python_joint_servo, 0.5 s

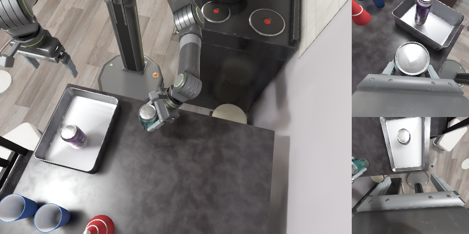R joints 77 -20 45 5 -117 36, 606 111 315, 0 0 -100, 0 -100 0, 110. L joints 30 39 65 72 -83 -66, 624 389 139, 34 -54 -77, -85 -52 0, 65. Torso joints 931. Camera 916 527 891, -39 -6 -92, -23 97 4
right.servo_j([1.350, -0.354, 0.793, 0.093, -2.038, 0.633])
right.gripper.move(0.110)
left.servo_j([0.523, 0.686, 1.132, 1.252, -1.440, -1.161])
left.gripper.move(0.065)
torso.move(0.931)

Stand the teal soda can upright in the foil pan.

right.servo_j([1.350, -0.355, 0.795, 0.092, -2.040, 0.634])
left.servo_j([0.609, 0.484, 1.235, 1.109, -1.588, -1.138])
left.gripper.move(0.057)
